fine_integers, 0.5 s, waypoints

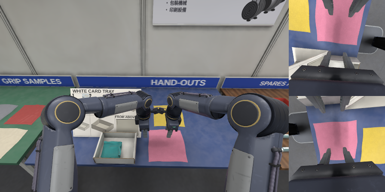R 523 -129 914, -1 7 -100, 100 0 -1, 40. L 522 -5 914, -1 -6 -100, -100 0 1, 39. Base. Camera 61 -1 1512, 80 0 -61, 0 -100 0
52269,-12900,91389,-21801,-21818,-697,3976,52227,-536,91410,21892,-21774,550,3892,0,0,0

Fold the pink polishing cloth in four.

52465,-19455,91720,-22160,-22187,-94,4276,52376,-5561,91707,22267,-22119,13,4192,-1,1,-1
